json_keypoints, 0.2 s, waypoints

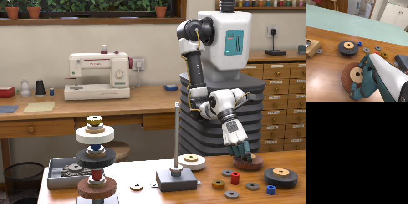R 530 -186 28, 16 37 -91, 92 -40 0, 34, tips 16 14 110, 15 81 111, 6 44 74, -10 40 66, -22 39 59. Base. Camera 1610 -899 551, -92 31 -25, 32 95 0
{"arm": {"points": [510.1, -231.0, 137.4, 505.3, -175.5, 27.8, 554.5, -197.0, 27.9], "thumb": [15.6, 13.6, 109.5], "index": [15.4, 80.6, 110.7], "middle": [6.4, 43.8, 74.2], "ring": [-10.1, 40.3, 66.2], "little": [-21.6, 38.9, 59.4]}, "base": [0.0, 0.0, 0.000]}

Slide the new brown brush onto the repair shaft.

{"arm": {"points": [510.2, -230.7, 135.3, 507.8, -176.5, 25.6, 551.5, -195.6, 25.6], "thumb": [16.7, 17.5, 106.6], "index": [16.4, 75.6, 107.7], "middle": [6.5, 43.9, 74.3], "ring": [-10.2, 40.3, 65.5], "little": [-21.1, 39.4, 59.1]}, "base": [0.1, -0.1, 0.000]}
